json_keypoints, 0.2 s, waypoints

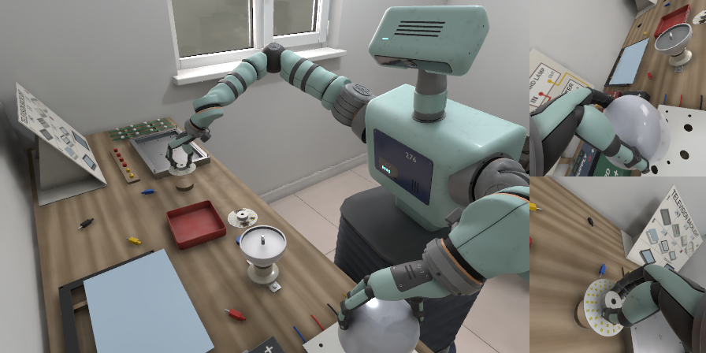R 597 -410 85, 0 0 -100, 92 -39 0, 25, tips 13 21 104, 18 59 105, 3 59 105. L 448 298 193, 0 0 -100, -91 41 0, 81, tips 14 13 102, 18 -89 104, 4 -89 106. Base. Camera 696 474 591, -33 -77 -54, -92 39 0
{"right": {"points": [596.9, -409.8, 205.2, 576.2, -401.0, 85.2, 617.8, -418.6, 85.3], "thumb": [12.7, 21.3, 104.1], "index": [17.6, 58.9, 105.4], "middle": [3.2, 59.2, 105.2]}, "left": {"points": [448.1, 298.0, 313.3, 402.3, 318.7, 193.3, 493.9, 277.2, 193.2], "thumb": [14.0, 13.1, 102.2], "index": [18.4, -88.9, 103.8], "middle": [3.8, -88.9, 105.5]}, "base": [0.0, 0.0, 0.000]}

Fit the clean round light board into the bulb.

{"right": {"points": [590.8, -383.3, 242.8, 576.2, -378.9, 122.8, 605.6, -387.8, 122.9], "thumb": [13.8, 34.4, 101.1], "index": [17.1, 49.2, 103.2], "middle": [3.4, 55.0, 104.1]}, "left": {"points": [448.2, 298.0, 313.1, 405.1, 317.5, 193.1, 491.1, 278.5, 193.1], "thumb": [13.1, -6.9, 105.2], "index": [17.1, -60.9, 106.8], "middle": [5.5, -75.0, 106.5]}, "base": [-0.1, 0.0, 0.000]}
